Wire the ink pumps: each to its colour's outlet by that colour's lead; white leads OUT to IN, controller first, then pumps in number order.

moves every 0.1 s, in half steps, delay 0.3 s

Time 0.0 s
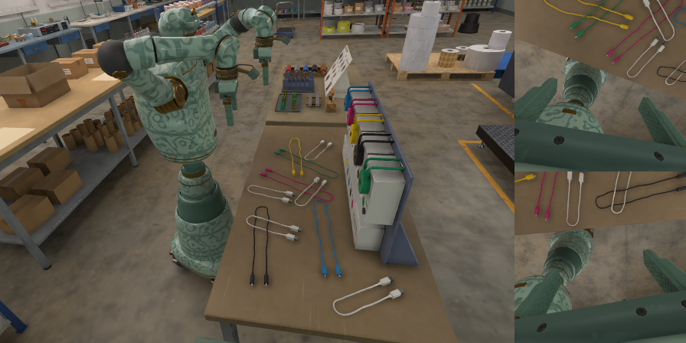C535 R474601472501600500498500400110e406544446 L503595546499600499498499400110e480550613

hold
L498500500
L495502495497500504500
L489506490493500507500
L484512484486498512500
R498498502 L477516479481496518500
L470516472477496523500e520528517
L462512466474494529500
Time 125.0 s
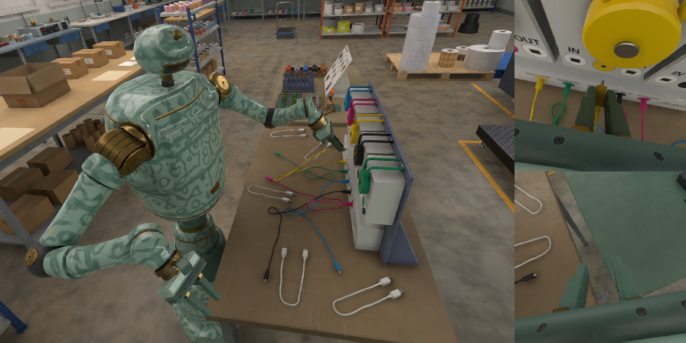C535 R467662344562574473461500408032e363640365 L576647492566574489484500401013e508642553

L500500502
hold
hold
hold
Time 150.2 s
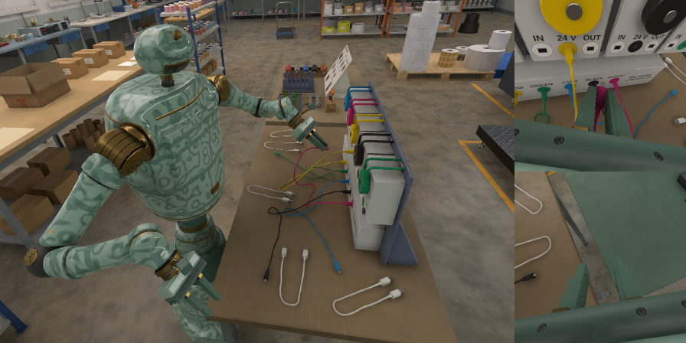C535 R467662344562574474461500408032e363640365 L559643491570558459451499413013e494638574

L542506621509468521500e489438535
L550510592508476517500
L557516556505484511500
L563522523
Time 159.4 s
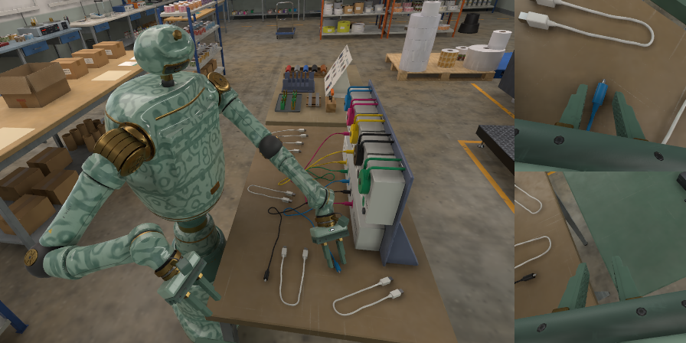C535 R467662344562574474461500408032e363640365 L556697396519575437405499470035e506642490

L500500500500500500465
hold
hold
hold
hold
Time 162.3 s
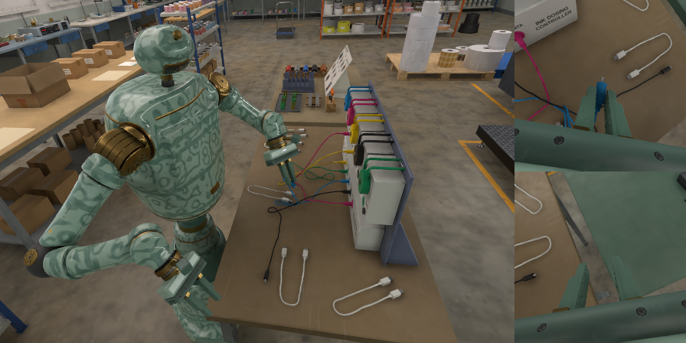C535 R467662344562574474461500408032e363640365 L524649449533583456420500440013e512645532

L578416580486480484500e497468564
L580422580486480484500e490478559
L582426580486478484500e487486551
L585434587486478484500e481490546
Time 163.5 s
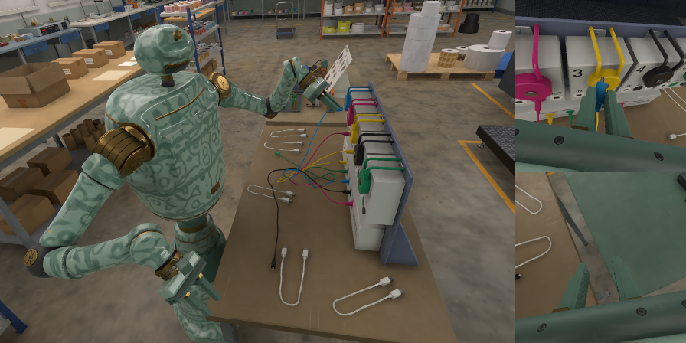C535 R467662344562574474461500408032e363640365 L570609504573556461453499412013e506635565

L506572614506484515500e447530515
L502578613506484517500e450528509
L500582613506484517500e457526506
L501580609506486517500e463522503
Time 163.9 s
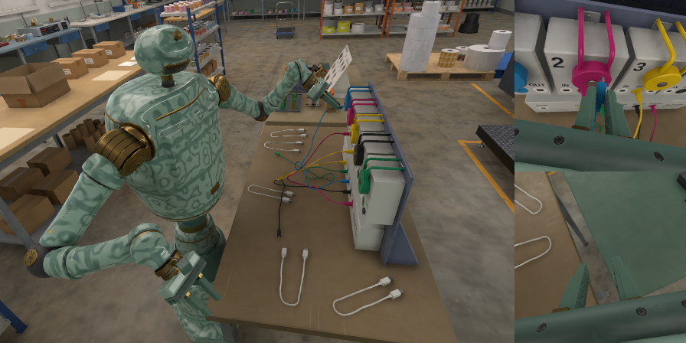C535 R467662344562574474461500408032e363640365 L575619529575560471465500406013e495641571

L506578600506488517500e476516501
L520568575504490515500e495508493
L536558547503492510500
L552544517
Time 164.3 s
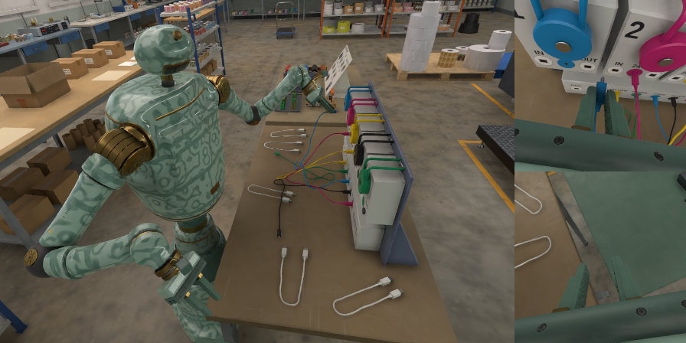C535 R467662344562574474461500408032e363640365 L576635552570569481475499403013e485647572

L557534498502498502500
L546520492502500500500
L527512492
hold
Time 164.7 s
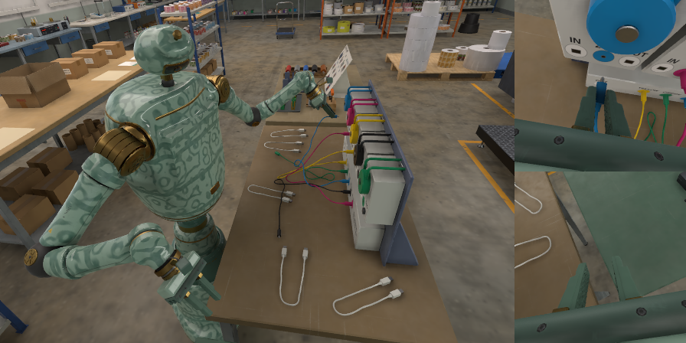C535 R467662344562574473461500408032e363640365 L583646564566574486480499402013e487647570

hold
hold
L500500498
hold
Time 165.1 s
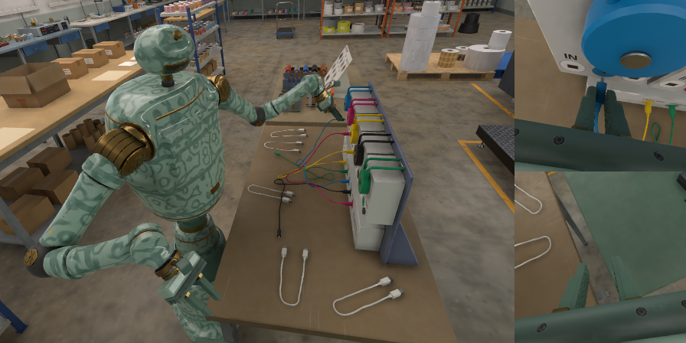C535 R467662344562574473461500408032e363640365 L590649563566574487480500402013e492646568

L501500496
hold
hold
hold
L502498500
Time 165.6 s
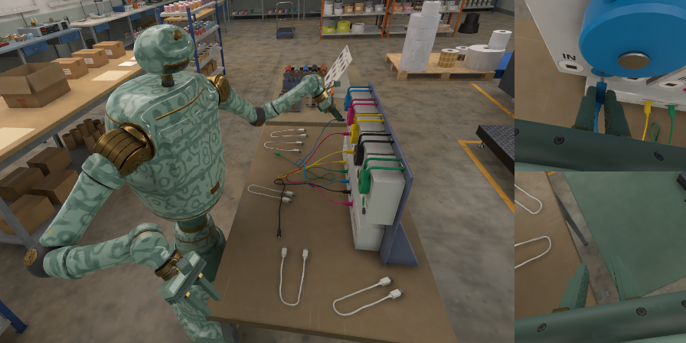C535 R467662344562574473461500408032e363640365 L590649563566574487480500402013e492646568

L506494503
L508494503
L510496501
L510498499
L510498499
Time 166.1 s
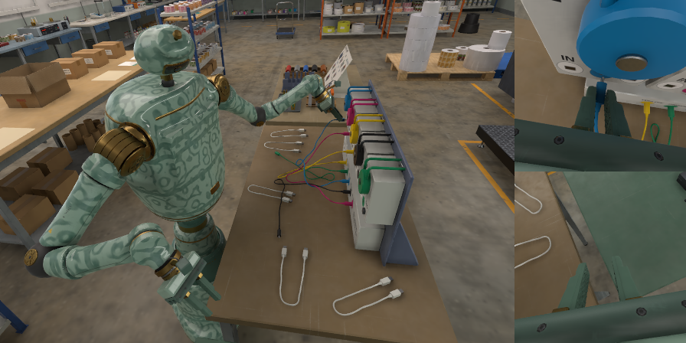C535 R467662344562574473461500408032e363640365 L591649563566574486480500402013e492646568

L510498497
L512500498502500500500
L515500496
L517500496
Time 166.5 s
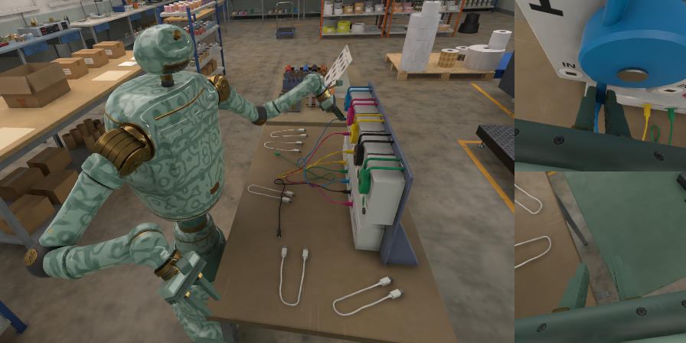C535 R466662344562574473461500408032e363640365 L592648563566574486480500402013e494645568

L517500496
L519500497
L521500497
L506502499500500500500
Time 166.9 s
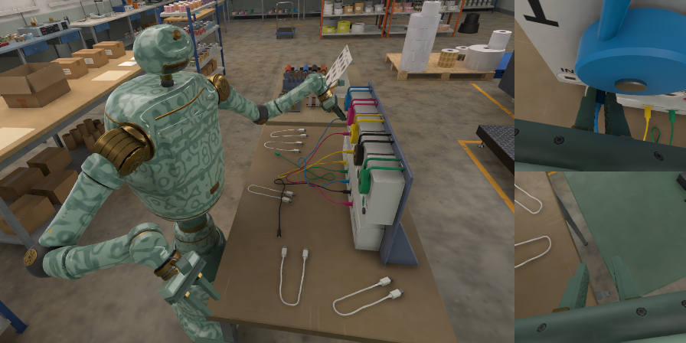C535 R466662344562574474461500408032e363640365 L594648563565575487480500402013e496643567

L504502499499500496500
hold
hold
hold
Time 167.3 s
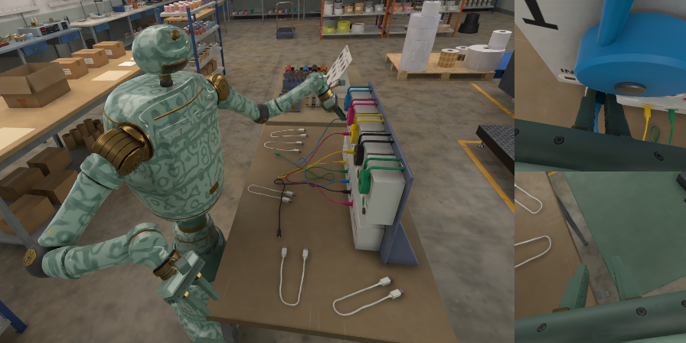C535 R466662344562574473461500408032e363640365 L594648563563576487480500402013e496643568

hold
L502500500500500500500
hold
hold
hold
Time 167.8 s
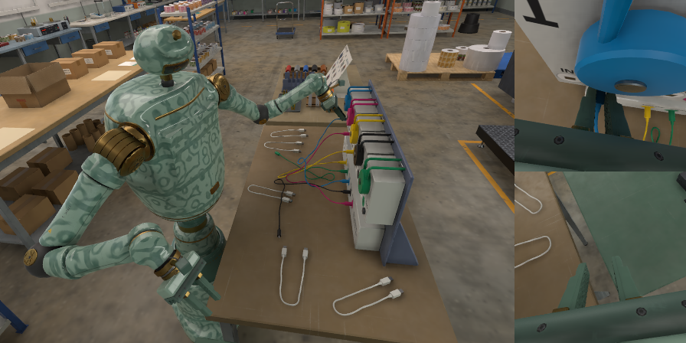C535 R466662344562574473461500408032e363640365 L594648563565575487480500402013e496643568

L500500500500500500500
hold
hold
hold
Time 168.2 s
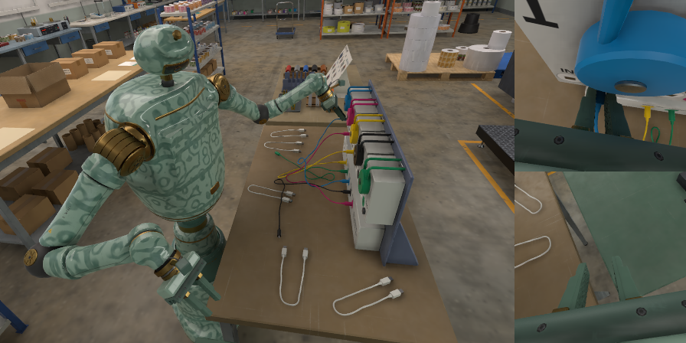C535 R466662344562574473461500408032e363640365 L594648563564576487480500402013e496643568

L500500500500500500519
L502500500
L504500499
L500494500
L492488501
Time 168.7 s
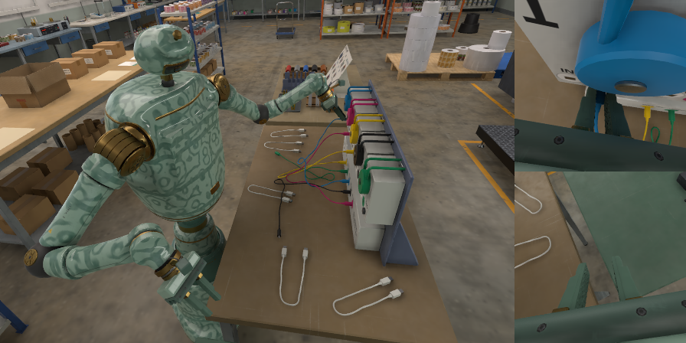C535 R467662344562574473461500408032e363640365 L594648563564576487480500402027e496643568

L477476505
L460464509
L437458515
L417458513e451506532
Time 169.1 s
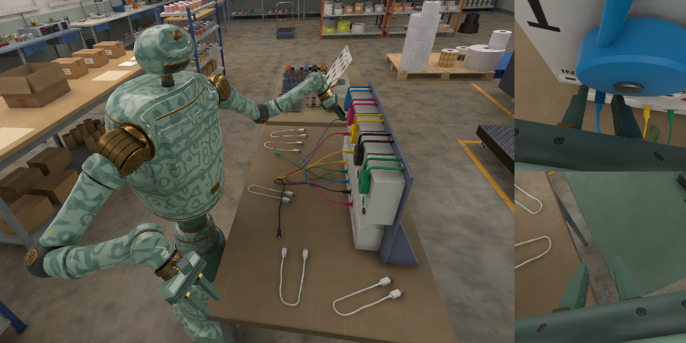C535 R467662344562574473461500408032e363640365 L593647563564576487480500402032e496643568

L412460494500506500500
L418464468498514500500
L433466430498522500500
L449466400500528500500e496484518
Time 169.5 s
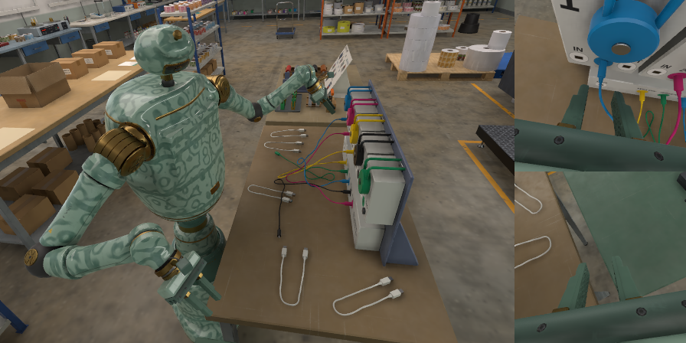C535 R467662344562574474461500408032e363640365 L579639564565575487480501402032e489643574

L458470385500534502500e510478514
L456472379498536502500e517476510
L454478378498536500500e521476507
L451484378498536500500e526478504
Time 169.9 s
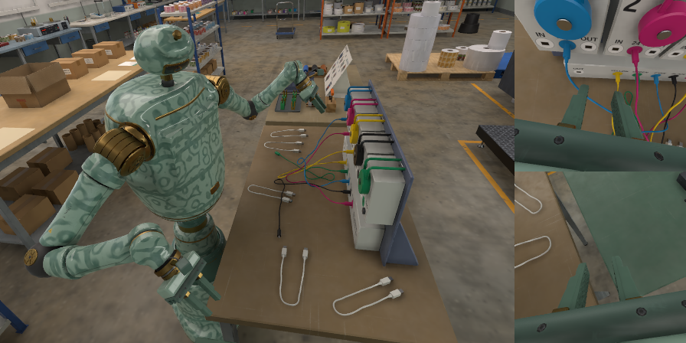C535 R466662344562574473461500408032e363640365 L566632548562575477464501407032e483642578

L451492378498536502500e531484494
L449498376498538500500e534490485
L447508375498538500500e536500475
L446518379498538500500e535512465
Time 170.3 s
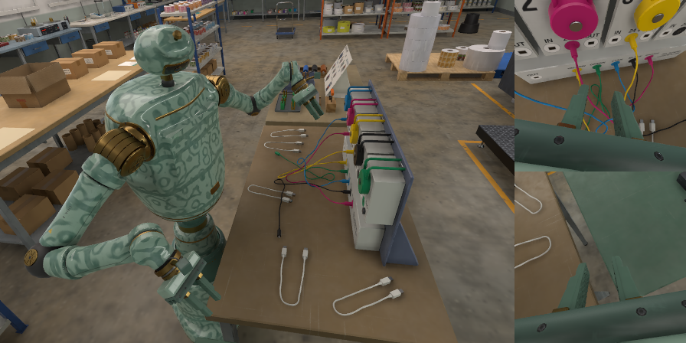C535 R467662344562574473461500408032e363640365 L557628524554575463442501418032e487637580

L446528383498536500500e531526452
L445536385498536500500e526538441
L445544389498536502500e518548432
L443552391498536502500e506558426
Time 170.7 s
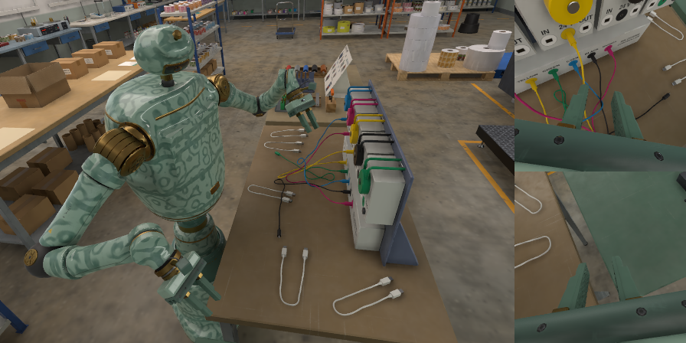C535 R466662344562574473461500408032e363640365 L546631499543575450423501436032e494636575

L444560397498534500500e494562424
L445566401498532500500e483562423
L447570404498530500500e470560423
L446572408498530500500e460556426
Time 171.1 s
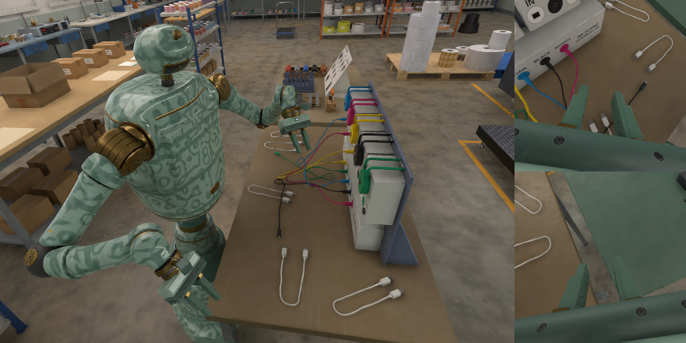C535 R467662344562574473461500408032e363640365 L535642476529575441410500457032e498646562

L446576412498530500500e455550431
L447580414500530500500e452544437
L449584416500530500500e454536441
L451584420500528500500e455530447
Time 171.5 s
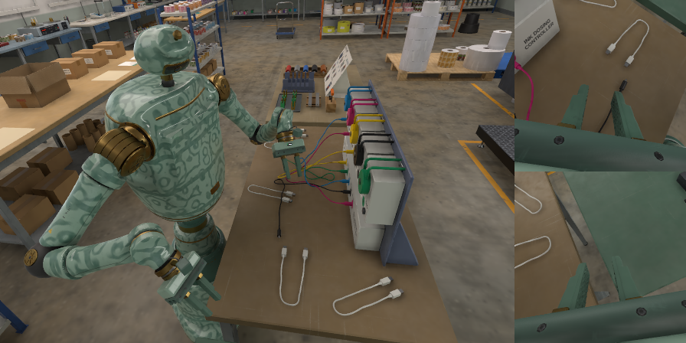C535 R467662344562574473461500408032e363640365 L525656457515575435403500477032e493658546

L453586431498524500500
L461588444498520498500
L476582466500512498500
L488572484500506500500
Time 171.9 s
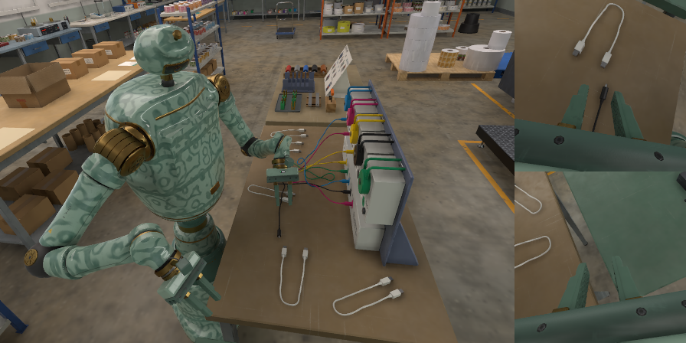C535 R467662344562574473461500408032e363640365 L515674439501575433400499497032e484666533

L497550495e478508497
L500526500
L500508502
hold
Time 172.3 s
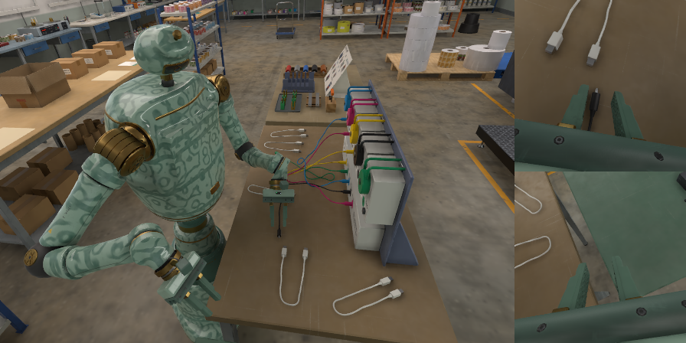C535 R467662344562574473461500408032e363640365 L510690433496574433400500505032e477669529

hold
L500500500
hold
L500502500
L502506500
L502514502
L501520504
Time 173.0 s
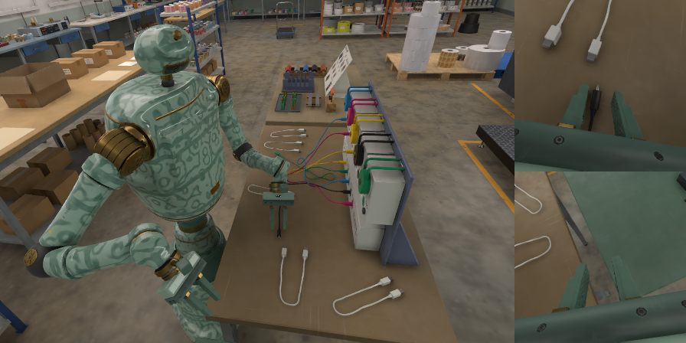C535 R467662344562574473461500408032e363640365 L511692433496574433400500505032e475669529

L501522504
L504520503
L502514500
L500508500
